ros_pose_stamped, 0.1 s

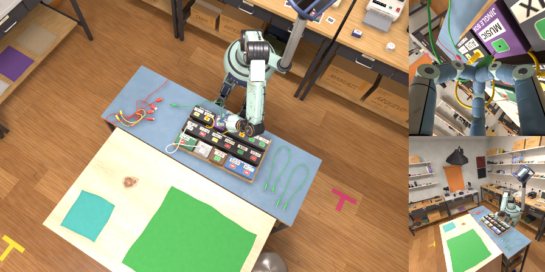R 421 77 108, -11 -75 -65, 92 18 -35, 0, tips 0 -8 134, 5 3 131, -7 7 135. Base. Camera 1095 351 1626, -34 -18 -92, -52 85 2
pose: {position: {x: 0.4211, y: 0.0770, z: 0.1077}, orientation: {x: 0.524, y: 0.743, z: -0.371, w: 0.188}}
gripper: {position: 0.0000}
thumb: {thumb_x: 0.0000, thumb_y: -0.0081, thumb_z: 0.1341}
index: {index_x: 0.0046, index_y: 0.0033, index_z: 0.1308}
middle: {middle_x: -0.0065, middle_y: 0.0073, middle_z: 0.1352}
base: {forward: 0.0000, left: 0.0000, turn_left: 0.000}

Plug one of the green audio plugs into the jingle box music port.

pose: {position: {x: 0.4211, y: 0.0771, z: 0.1076}, orientation: {x: 0.525, y: 0.744, z: -0.368, w: 0.187}}
gripper: {position: 0.0141}
thumb: {thumb_x: 0.0000, thumb_y: 0.0110, thumb_z: 0.1180}
index: {index_x: -0.0134, index_y: -0.0077, index_z: 0.1127}
middle: {middle_x: 0.0165, middle_y: -0.0097, middle_z: 0.1101}
base: {forward: -0.0001, left: 0.0001, turn_left: 0.000}
